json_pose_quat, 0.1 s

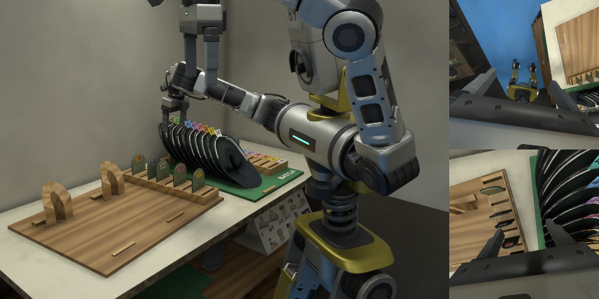R 269 -660 232, 8 -12 -99, -82 -57 0, 87. L 395 84 532, 0 0 -100, 0 -100 0, 110. Base. Camera 618 788 628, -34 -89 -31, -93 36 1
{"right": {"position": [0.269, -0.660, 0.232], "rotation": [0.034, 0.884, -0.463, 0.065], "gripper": 0.087}, "left": {"position": [0.395, 0.084, 0.532], "rotation": [0.000, 1.000, 0.000, 0.000], "gripper": 0.110}, "base": [0.000, 0.000, 0.000]}

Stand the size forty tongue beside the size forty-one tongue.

{"right": {"position": [0.312, -0.645, 0.204], "rotation": [0.028, 0.887, -0.457, 0.057]}}
